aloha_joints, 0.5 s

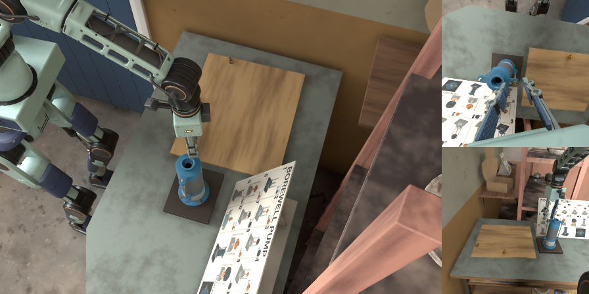R joints 10 34 4 84 -3 62 -24, 582 -64 1053, 0 0 -100, -33 94 0, 40. Torso joints 416. Base. Camera 799 -537 2054, -13 43 -89, 97 25 -2
[0.168, 0.599, 0.076, 1.467, -0.047, 1.076, -0.417, 0.29, 0.416, 0.000, 0.000, 0.000]

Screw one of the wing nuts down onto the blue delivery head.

[0.322, 0.617, 0.305, 1.466, -0.197, 1.089, -1.366, 0.29, 0.416, 0.000, 0.000, 0.000]
